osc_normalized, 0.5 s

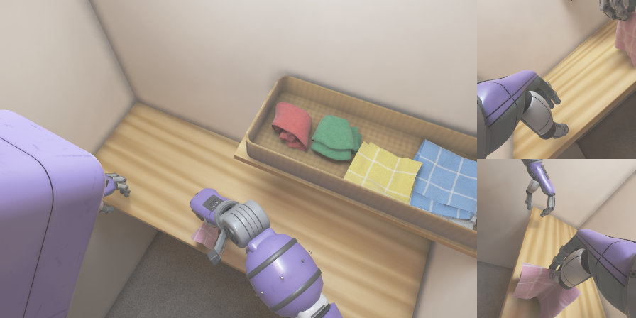R 397 23 931, 4 10 -99, 32 94 11, 0, tips 16 42 122, 21 56 125, 4 55 124, -13 52 122. L 348 272 896, 13 -3 -99, -97 20 -14, 39, tips 15 -20 124, 21 -74 125, 4 -74 126, -13 -75 122. Base. Camera 183 -213 1748, 42 26 -87, 44 -90 -5

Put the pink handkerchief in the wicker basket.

[-0.009, -0.179, 0.187, 0.042, -0.013, -0.269, 1.00, 0.000, 0.000, 0.000, 0.000, 0.000, 0.000, 0.000, 0.000, 0.000, 0.000, 0.000, 0.000, 0.000, 0.000, 0.000, 0.000, 0.000, 0.000, 0.18, 0.000, 0.000, 0.000, 0.000, 0.000, 0.000, 0.000, 0.000, 0.000, 0.000, 0.000, 0.000, 0.000, 0.000, 0.000]
